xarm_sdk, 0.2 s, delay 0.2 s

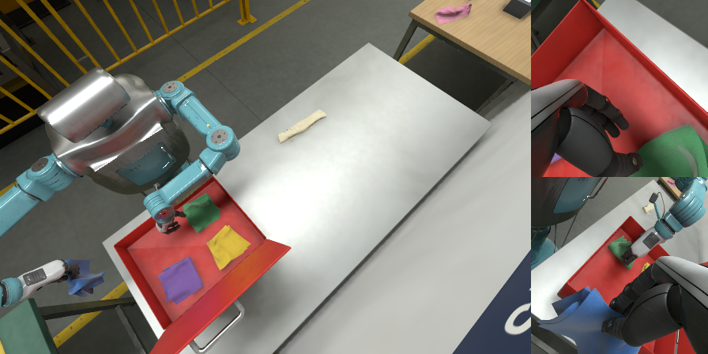R 412 -355 250, 0 -11 -99, -1 99 -11, 0, tips 15 36 125, 22 49 125, 7 51 125. L 416 -29 91, -1 44 -90, -3 90 44, 33, tips 15 -23 124, 21 -70 126, 4 -71 125. Base. Camera 824 124 1039, -32 21 -92, 63 77 -4
right.set_servo_cartesian([412.1, -354.8, 250.5, -174.0, -0.1, -179.2])
right.set_gripper_position(0)
right.move_thumb(15.4, 36.2, 124.5)
right.move_index(21.7, 49.4, 125.4)
right.move_middle(6.7, 51.5, 125.4)
left.set_servo_cartesian([416.1, -29.4, 90.9, 154.1, 0.3, -178.3])
left.set_gripper_position(291)
left.move_thumb(15.3, -22.7, 124.0)
left.move_index(20.9, -70.4, 125.6)
left.move_middle(4.1, -70.6, 125.3)
base.move(0.0, 0.0, 0.0)

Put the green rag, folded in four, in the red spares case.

right.set_servo_cartesian([411.9, -355.2, 250.4, -173.9, -0.1, -179.2])
right.move_thumb(18.9, 67.0, 110.7)
right.move_index(18.5, 29.6, 115.4)
right.move_middle(5.3, 41.1, 119.6)
left.set_servo_cartesian([417.4, -24.2, 90.9, 154.9, 0.8, -175.1])
left.set_gripper_position(185)
left.move_thumb(15.4, -30.7, 124.0)
left.move_index(20.9, -64.4, 125.6)
left.move_middle(4.1, -62.6, 125.3)
